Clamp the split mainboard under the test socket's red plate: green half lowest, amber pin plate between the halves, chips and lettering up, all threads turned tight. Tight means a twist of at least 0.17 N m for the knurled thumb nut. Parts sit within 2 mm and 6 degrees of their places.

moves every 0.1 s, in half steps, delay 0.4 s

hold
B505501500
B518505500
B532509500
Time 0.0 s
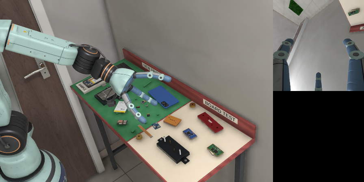C536 R487643429577549460551489585142t500418647i571541647m429541647e364569439

B540511500
B539510500
B527507500
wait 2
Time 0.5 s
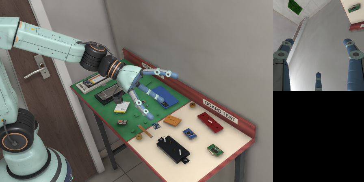C536 R498643434577549460551489585142t500418647i571541647m429541647e376569443

hold
hold
hold
hold
hold
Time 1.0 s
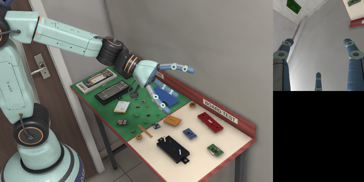C536 R504643436577549460551489585142t500418647i571541647m429541647e383570445

hold
hold
Rt500501500i499500500m501500500
R504506500498502504500t500512500i490494500m510494500
R510512498496502507500
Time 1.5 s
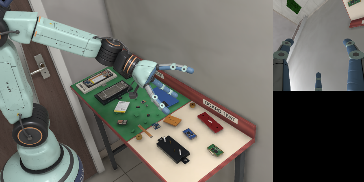C536 R505643436577549460551489585142t500418647i571541647m429541647e382570445

R518524495493504514500t500510499i491495499m509495499
R525538494489506522500t500507499i491495499m509495499
R535556497490506530500t500506500i490495500m510495500
R541570498490506539500t500506500i490494500m510494500
R546588502493502550500t500506500i489494500m511494500
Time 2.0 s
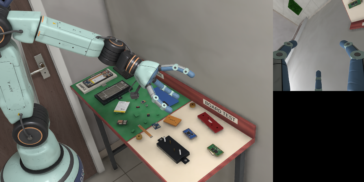C536 R507646435573553457553494584124t500430647i560535647m440535647e387570446

R547600508499496557500t500507500i490494500m510494500
R547610514506488561500t500508500i490494500m510494500
R544614519514482558500t500508500i490494500m510494500
R541620525522476555500t500509500i490494500m510494500
R541626531531470551500t500509500i496497500m504497500
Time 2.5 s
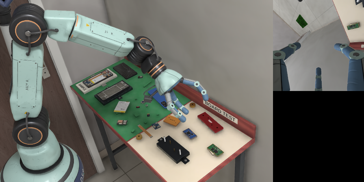C536 R517668435546574451551523583094t500440646i545526647m455526647e415578451

R539622535535466542500t500511500i496497500m504497500
R533612532536468531500t500512500i497498500m503498500
R526598528532472520500t500503500i494497499m506497499
R521582521527476513500t500513497i480489493m521489493
R513560515521484508500t500505499i494497499m506497499
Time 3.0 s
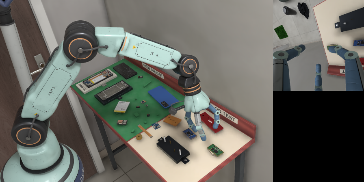C536 R528701444511597476517522596068t500454647i535520647m465520647e444600451

R507540508513490502500t500516496i485492495m514492495
R502522505t500497501i510506503m489506503
R501510503503498499500t500495502
hold
hold
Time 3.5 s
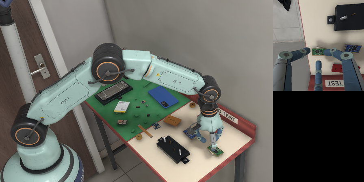C536 R532722450500600499497501600038t500468645i522513644m479513644e457617448

hold
hold
R504510502
R510520503500502500500
R512532503
R511536505
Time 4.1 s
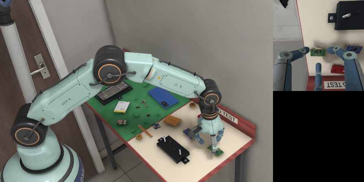C536 R533723450500600500496500600057t500463647i531518646m468518646e457618448

R505534503
R502530501
R500522500
R500516500
R500510500
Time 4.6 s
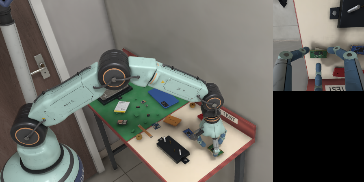C536 R535730451500600500497500600057t500463647i531518646m468518646e460624448

R500506500
hold
hold
hold
Rt500504499i496497499m504498499
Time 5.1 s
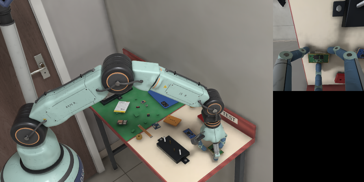C536 R535735451500600500497500600057t500463647i531518646m468518646e461626448

Rt500503500i498499500m502498500
R498500499t500503500i497498500m503498500
Rt500499501i501501501m499500501
Rt500503499i496498499m504498499
Rt500505500i497498500m504498500
hold
Rt500499500i500500501m500500501
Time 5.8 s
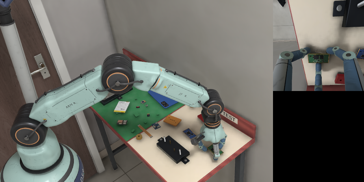C536 R535735451500600500497500600051t500467646i529517646m471517646e461626448

Rt500502499i496498499m505497499
Ri495498499m506497498
Rt500505499i494497498m506496498
Rm506497498
Ri496499499
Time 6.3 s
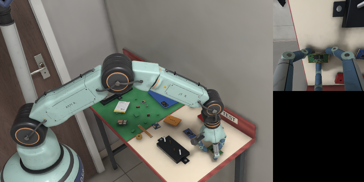C536 R535735451500600500497500600047t500469646i527515646m472516647e461626448

hold
R500498500i496501499
R500492500m506496498
R500480500500502500500
R497462501500506500500
R495448502499514502500
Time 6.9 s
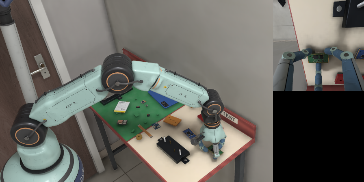C536 R535735451500600500497500600043t500472646i525513646m473516646e461626448

R487444505499530502500
R479454507500550500500
R471468510500572500500i496502499
R463486511500586500500
R461496512500594500500
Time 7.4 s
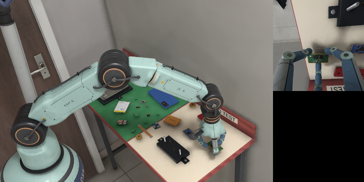C536 R534726451500600500505500600043t500472646i525513645m472516646e458619449

R458498513501598503500
R458500513501598503500
R458500513500600500500i497498499
R460500514500600500500
R460498514500600500500
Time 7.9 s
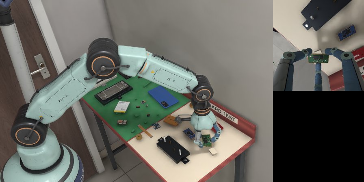C536 R525720454500600500572500570043t500472646i524514645m472516646e452609450

R458500513499600502500
R459500511499598502500
R458500513500600500500i496501499
R458500513500598500500
R460500514500598500500
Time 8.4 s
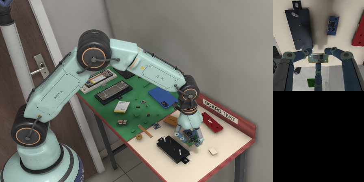C536 R513720458500600500598500483043t500472646i525513645m472516646e446602452

R461500512499594502500
R469502509499576502500
R474506507500560500500
R484518505500540500500
R492528503500522500500
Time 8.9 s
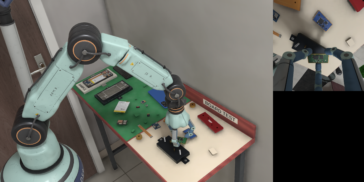C536 R502720461499600500545500411043t500472646i525513645m472516646e440596453

R497528501500508500500
R498520499
R500510500i496502499
R500504500
hold
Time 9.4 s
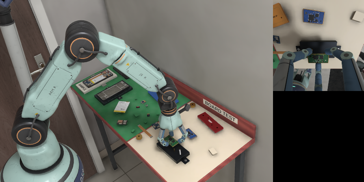C536 R497725462499600500505500400043t500472646i525513645m472516646e441597454

hold
R502502501499498502500i497498499
R504504502501496503500
R504506502
R503506499
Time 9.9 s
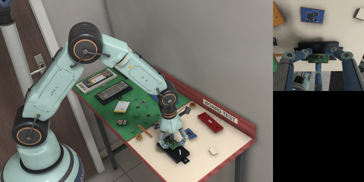C536 R496727462499600500505500400043t500472646i524514645m472516646e442598454

R500506500i496501500
R500508500
R500510500
R500510500
R500510500
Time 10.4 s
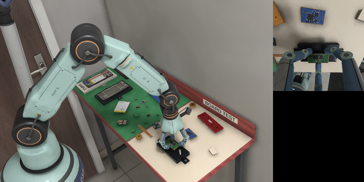C536 R497728463498600500507500400043t500472646i525513645m472516646e443599454

R500508500
R500506500
hold
hold
hold
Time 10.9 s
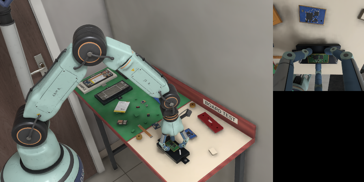C536 R497731463498600500507500400043t500472646i525513646m472516646e444601454

Rt500501500i498500500m503498500
Rt500499500i499500500m501500500
Rt500498500i502501500m498501500
Rt500496500i504502500m497502500
Rt500492500i507505500m494503499
Ri507505500m496503499
Ri506505501m499501500
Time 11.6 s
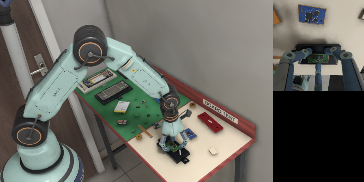C536 R497731463498600500507500400044t500471646i525513646m471516647e445601454

Ri505504501
R500496500i504503501
R500488500
R500474500t500493500i506504500m494504500
R499458502i504502500
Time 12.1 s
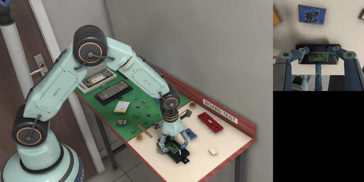C536 R497731463498600500507500400059t500463646i532518646m467519646e445601454

R499456511500502500500
R501466525500506500500
R503478548500518500500
R502490572498532499500
R504500591498546499500
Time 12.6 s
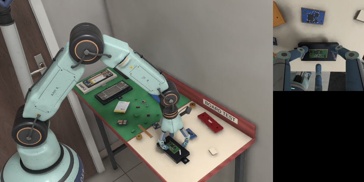C536 R497724463498600500506500400071t500457646i538522647m463522647e440596454

R504506606499562497500
R502514606501566498500
R502526592501560498500
R503530571501548498500
R503524544501530498500
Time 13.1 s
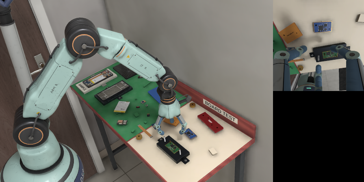C536 R497720481499600499477499403073t500456646i538522647m461522647e440598464

R500516522501518498500
R498508508
hold
hold
R501504498
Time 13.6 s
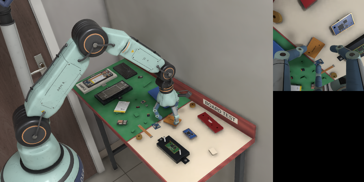C536 R498727501500600499438499422073t500456646i538522647m461522647e442604473

R501512498
R500518500502498501500
R500522500
R501522498
R500518500
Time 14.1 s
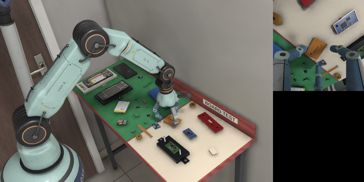C536 R498728501500600500436500423073t500456646i538522647m461522647e443605473

R500514500
R500510500
hold
R500502500
Rt500505501i496497500m504497500
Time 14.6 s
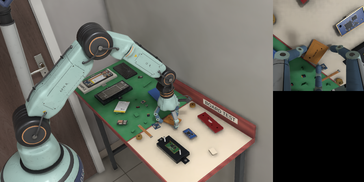C536 R498734501500600500437500422073t500456646i538522647m461522647e445608474

hold
Ri495497500m504497500
Rt500501500i495498500m504498500
Rt500504499i497498499m503498499
Rt500508498i494496498m507496498
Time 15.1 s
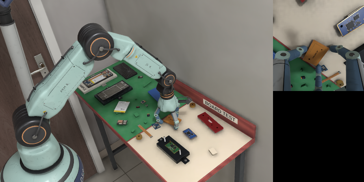C536 R498734501500600500437500422067t500459647i536521647m464521647e445608474

Ri496496498
Rt500508498i495495499m505495499
hold
Rt500507499m502495500
Ri497495499
hold
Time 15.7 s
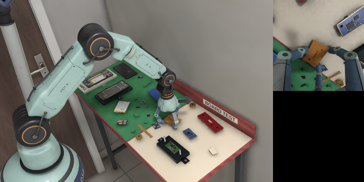C536 R498734501500600500437500422060t500461647i532519646m469520646e445608474

R500492500
R500480500i495496499m505496499
R500464496500502500500
R498450486500504500500
R495448464500508500500
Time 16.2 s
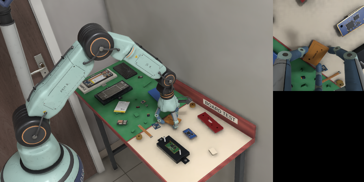C536 R498734501500600500437500422059t500460647i531519646m468519646e445608474

R491456442500512500500
R488472416499516502500i498495499m502496499
R487486400499520502500
R487496391500522500500
R486500393500522500500
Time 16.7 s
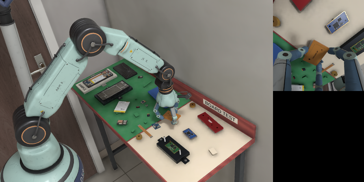C536 R497722494500600501432501426058t500461647i529519646m470519646e440599468

R486502411498520499500
R490504430498514499500
R494514457498508499500
R497524479499506502500
R499526493499502502500i498495499m502495499
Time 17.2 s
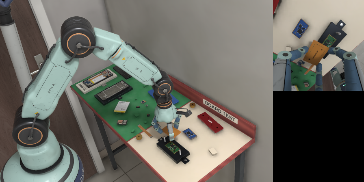C536 R493720466501600501419501441058t500461647i530519646m470519646e436593455

R501518498
R500510500
hold
hold
hold
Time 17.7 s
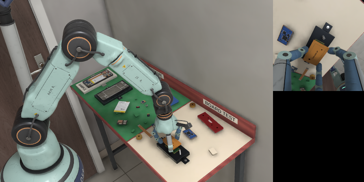C536 R493725460500600500417500445058t500460647i530519646m470519646e439595452

R500502500
R500504500501498498500
R500504500i499495499m501495499
R500504500
R500506500502500501500
R500506500
R500508500
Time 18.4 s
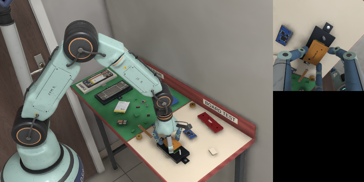C536 R493727460501600501417501444058t500460647i530519646m470519646e439595452

R500510500
R500510500
R500510500i497496499m503497499
R500510500
R500510500
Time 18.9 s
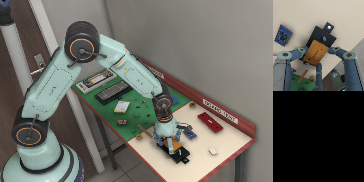C536 R493728460501600502417501444058t500460647i530519646m470519646e441597452

hold
hold
hold
Rt500504499i498498499m501498499
Rt500501500i500500501m501500500
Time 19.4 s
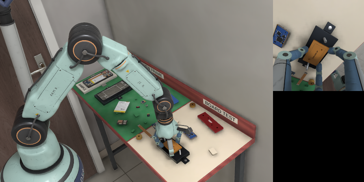C536 R493731460501600502417501444058t500460647i530519646m470519646e442598453

Rt500498500i502501500m498501500
Rt500496500i504502500m496502500
Rt500492500i509504500m491504501
Ri509503500m491503500
Rt500497500m494502501
hold
R500496500m499500500
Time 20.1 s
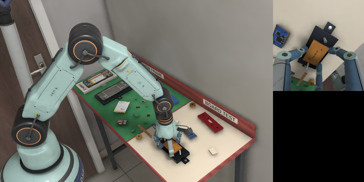C536 R493731460501600502417501444064t500457647i532521646m468521646e442598453

R500488500t500501500
R500474500t500511500i496497501m504497500
R500460500
R503458504500496500500t500506499m504497500
R512464508500490500500t500503500i495497500m504497500
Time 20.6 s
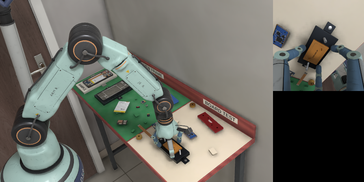C536 R493730460501600502417501444077t500453647i540523646m460523647e441597452

R524478519499476502500t500501500m504497500
R541490534497458501500t500505499i496498499m504498499
R559500549498438499500t500501500i498499500m502499500
R576508559500422500500t500499500
R577518560500422500500
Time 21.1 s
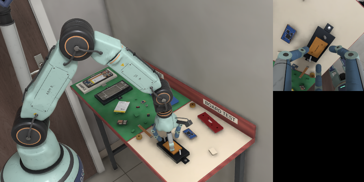C536 R494721461501600502421501439062t500462647i535520647m465520647e437594453

R568530553500430500500t500499500
R550532540501448498500
R532526527501466498500
R517516515501482498500
R506506505501492498500
